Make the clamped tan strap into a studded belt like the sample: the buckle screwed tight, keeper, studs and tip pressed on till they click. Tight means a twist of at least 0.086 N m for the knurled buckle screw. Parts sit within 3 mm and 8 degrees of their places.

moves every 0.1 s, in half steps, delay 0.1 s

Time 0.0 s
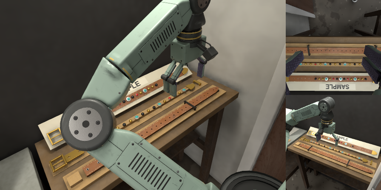C537 R524580372500600500420500439120e467562316

hold
B505500500
B518500500
B534500500
B545500500
B544500500
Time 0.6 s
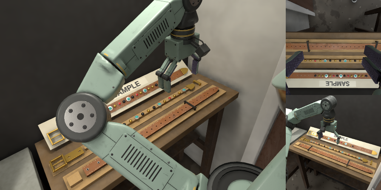C537 R519580379500600500420500439120e463562321

B533500500
B516500500
hold
hold
hold
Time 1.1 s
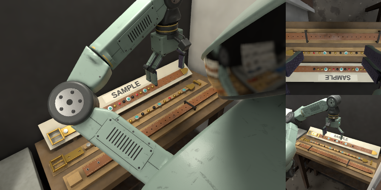C537 R512580388500600500420500439120e455562333

hold
hold
hold
R490506497500492500460
R474512491500482500460
R450522481500470500460
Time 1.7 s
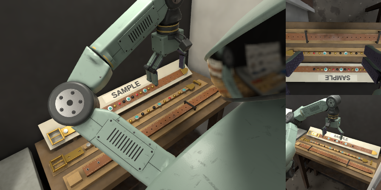C537 R511581388500600500422500438120e455562332

R430532475500460500460
R412542470500456500460
R405544467500456500460e468516402
R402546464500456500460e478502390
R399546462500456500465e483508396
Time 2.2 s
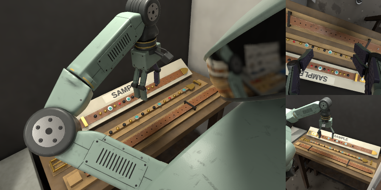C537 R493589381500600500446500416083e446567314

R399546464500456500500e483524412
R401546466499456502500e486530423
R402546464499456502500e499512421
R402546464500458500500e510496417
R399546464500456500500
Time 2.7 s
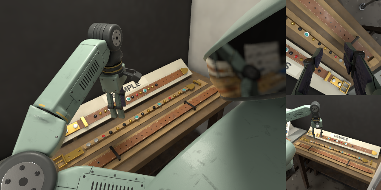C537 R470600373500600500479500402048e443572291

R399546464499456502500
R399546464499456502500
R402546464500456503500
R402548464502456501500
R407552468502458501500
